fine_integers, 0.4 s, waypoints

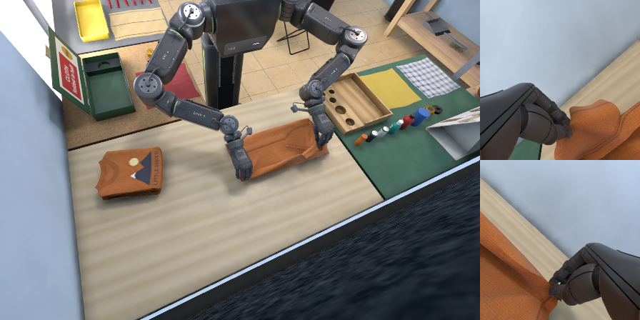R 622 -203 44, 40 0 -91, 91 0 40, 0, tips 12 33 104, 18 42 105, 3 41 106, -11 39 102, -23 39 92. L 625 103 104, 40 1 -91, -91 0 -40, 0, tips 13 -31 105, 18 -43 106, 7 -42 106, -11 -38 102, -24 -40 92. Base. Camera 907 -431 819, -40 26 -88, 41 91 8
62225,-20263,4382,19896,19971,4256,0,1241,3336,10448,1812,4244,10549,256,4057,10633,-1060,3861,10241,-2348,3946,9169,62506,10305,10396,-19956,19848,-4145,0,1303,-3130,10534,1814,-4283,10574,670,-4237,10584,-1056,-3809,10223,-2358,-3984,9161,0,0,0

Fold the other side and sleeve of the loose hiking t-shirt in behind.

61997,-20321,4541,19776,19859,4400,0,1732,6575,8596,1595,2434,9636,466,2934,9999,-1058,3930,10238,-2340,4019,9167,61908,10261,10448,-19796,19838,-4406,0,1738,-6760,8495,1553,-2321,9599,425,-3343,10070,-1052,-3856,10216,-2343,-4070,9160,-6,38,3
